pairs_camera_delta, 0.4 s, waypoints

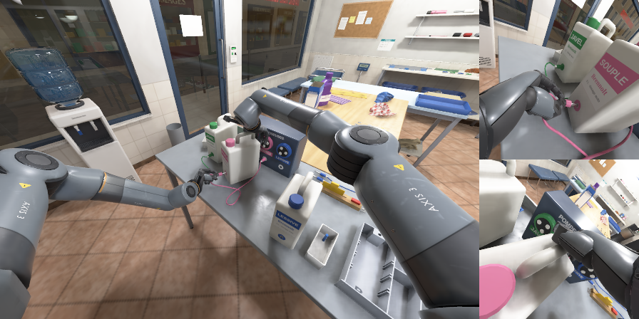R 68 -66 732, 1 78 63, 53 -54 65, 0, tips 56 89 67, 27 81 126, 6 88 124, -16 88 120. L -109 81 756, 73 10 68, 57 45 -68, 0, tips 25 -50 118, 25 -67 125, 6 -45 115, -13 -40 66. Base. Camera 1476, 0 -77 -63

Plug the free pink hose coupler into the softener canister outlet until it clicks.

R: position x=-7 y=+1 z=-3 rotation rx=+0.1 ry=-0.8 rz=-0.4 thumb thumb_x=+0 thumb_y=+0 thumb_z=+0 index index_x=-1 index_y=-12 index_z=-1 middle middle_x=+0 middle_y=+0 middle_z=+0 ring ring_x=+0 ring_y=+0 ring_z=+0 | L: position x=+0 y=+0 z=+0 thumb thumb_x=-1 thumb_y=-8 thumb_z=-4 index index_x=-2 index_y=+22 index_z=-8 middle middle_x=+0 middle_y=-15 middle_z=+9 ring ring_x=+0 ring_y=+0 ring_z=+0 | base forward=+0 left=+0 turn_left=+0.0
